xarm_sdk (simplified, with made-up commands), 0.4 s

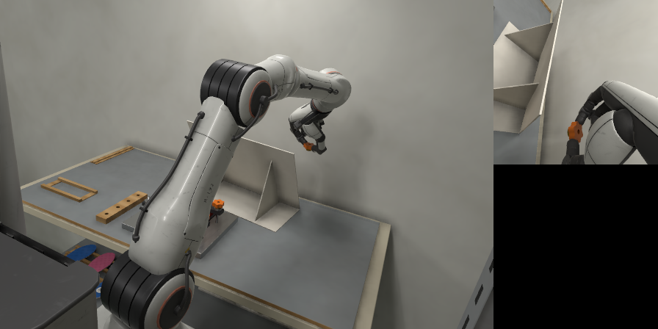R 817 -30 273, 42 -23 -87, 54 84 4, 16, tips 24 40 154, 25 91 156, 9 64 89, -14 61 80, -31 59 72. Base. Camera -322 -315 683, 84 37 -39, 45 -89 11
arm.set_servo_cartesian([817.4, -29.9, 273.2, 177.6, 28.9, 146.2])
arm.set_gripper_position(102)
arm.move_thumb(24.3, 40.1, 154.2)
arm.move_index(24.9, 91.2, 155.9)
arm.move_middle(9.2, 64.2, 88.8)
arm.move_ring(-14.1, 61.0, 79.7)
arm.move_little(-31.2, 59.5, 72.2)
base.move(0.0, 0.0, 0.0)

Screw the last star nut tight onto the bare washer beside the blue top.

arm.set_servo_cartesian([748.0, 37.5, 306.0, 177.5, 28.2, 152.5])
arm.set_gripper_position(6)
arm.move_thumb(25.1, 46.5, 152.0)
arm.move_index(25.9, 84.7, 153.6)
arm.move_middle(9.2, 63.5, 89.0)
arm.move_ring(-14.5, 60.6, 79.8)
arm.move_little(-30.7, 59.5, 72.2)
base.move(0.1, 0.1, 0.0)
